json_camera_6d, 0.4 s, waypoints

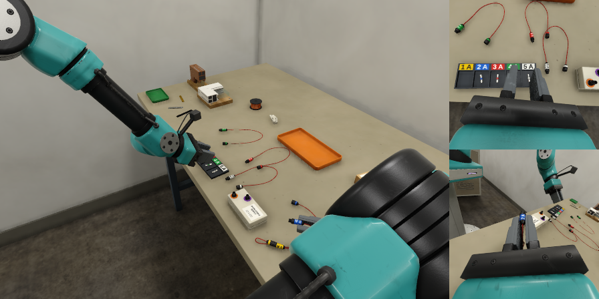R 168 161 624, -94 -16 29, 26 -90 36, 9. L -55 12 879, 74 22 63, 40 61 -68, 25. Camera 600, -4 -81 -59
{"right": {"position": [0.168, 0.161, 0.624], "rotation": [-0.204, -0.414, -0.887, 0.262, -0.896, 0.358], "gripper": 0.009}, "left": {"position": [-0.055, 0.012, 0.879], "rotation": [0.532, -0.764, -0.365, 0.405, 0.608, -0.683], "gripper": 0.025}}

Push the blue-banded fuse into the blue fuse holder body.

{"right": {"position": [0.168, 0.161, 0.624], "rotation": [-0.204, -0.414, -0.887, 0.262, -0.896, 0.358], "gripper": 0.000}, "left": {"position": [-0.099, -0.019, 0.951], "rotation": [0.443, -0.867, -0.228, 0.585, 0.473, -0.659], "gripper": 0.025}}
